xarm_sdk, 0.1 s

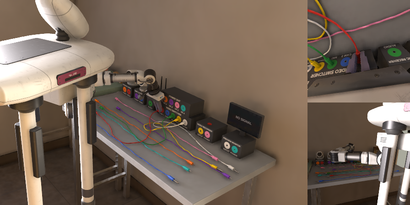R 810 -95 897, 34 -13 -93, 34 94 0, 12. Base. Camera -817 -965 1729, 80 45 -40, 51 -86 6
arm.set_servo_cartesian([809.7, -94.8, 897.3, -179.9, 21.4, 159.9])
arm.set_gripper_position(90)
base.move(0.0, 0.0, 0.0)

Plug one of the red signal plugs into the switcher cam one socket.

arm.set_servo_cartesian([818.3, -97.4, 897.3, -179.9, 21.9, 159.9])
arm.set_gripper_position(0)
